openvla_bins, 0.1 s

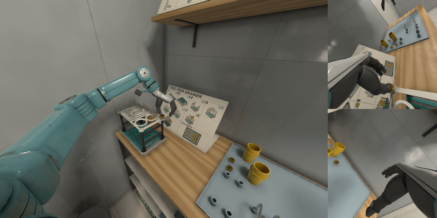R 540 220 173, 27 72 64, 51 -67 54, 96, tips 15 -12 123, 24 105 124, 6 106 125. L 9 23 574, 2 85 53, -99 -4 11, 36, tips 15 -21 124, 24 -72 125, 7 -73 126. Base. Head 34 29. Camera 508, 0 -87 -49

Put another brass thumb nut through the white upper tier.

128 128 128 128 128 128 255 128 128 128 128 128 128 128 128 128 148 135 118 139 136 124 98 128 128 128 128 128 128 128 128 128 128 128 128 128 128
